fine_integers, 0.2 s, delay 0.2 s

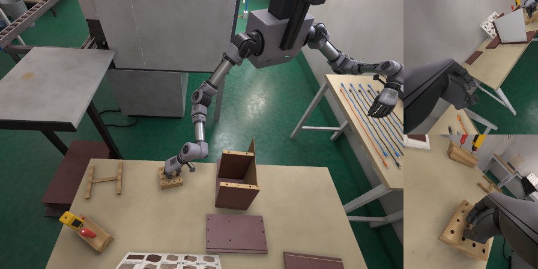R 358 -725 821, 0 0 -100, -14 -99 0, 19, tips 14 30 125, 22 63 125, 5 63 125, -11 40 66, -27 38 59. L 514 349 1092, 9 -17 -98, -64 74 -19, 19, tips 15 -30 124, 22 -64 126, 5 -64 125, -12 -65 122, -32 -65 109. Base. Camera 872 -797 1855, -56 25 -79, 37 93 3
35819,-72452,82089,-31317,2220,-25,1856,1441,2962,12456,2190,6315,12516,500,6323,12542,-1133,4043,6628,-2708,3777,5938,51403,34927,109172,-10776,29129,-2979,1941,1492,-2961,12427,2197,-6403,12561,500,-6401,12519,-1234,-6467,12173,-3184,-6506,10926,0,0,0

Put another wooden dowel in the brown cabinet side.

35762,-72416,81982,-31323,2232,-11,330,1466,3853,12441,2169,5599,12523,500,5515,12551,-1135,4042,6637,-2709,3776,5946,51414,34971,109194,-10777,29131,-2977,1936,1540,-2899,12485,2171,-6400,12561,500,-6447,12476,-1186,-6414,12184,-3237,-6506,10928,28,10,4
